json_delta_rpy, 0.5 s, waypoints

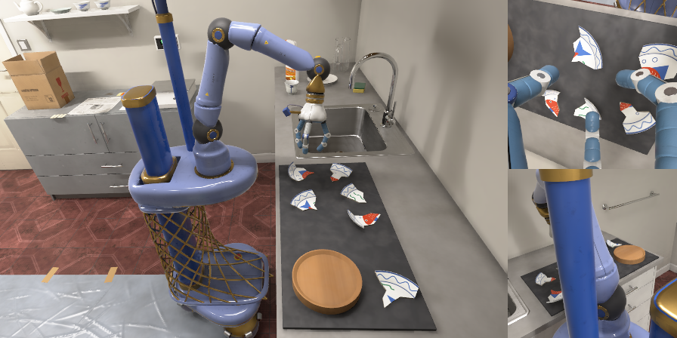R 425 -105 203, -12 -30 -95, 32 89 -32, 66, tips 0 -48 147, 32 19 147, -32 19 147. Base. Camera 324 -1027 767, -8 82 -57, 100 5 -7

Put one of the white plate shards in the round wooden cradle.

{"arm": {"position": {"x": 97.1, "y": 80.9, "z": -79.0}, "rotation": {"roll": -8.0, "pitch": 2.1, "yaw": -9.6}, "grip": 0.23, "thumb": {"thumb_x": 0.0, "thumb_y": 22.9, "thumb_z": 0.1}, "index": {"index_x": -13.4, "index_y": -7.5, "index_z": 0.1}, "middle": {"middle_x": 13.4, "middle_y": -7.5, "middle_z": 0.1}}, "base": {"forward": 0.1, "left": 0.2, "turn_left": 0.0}}
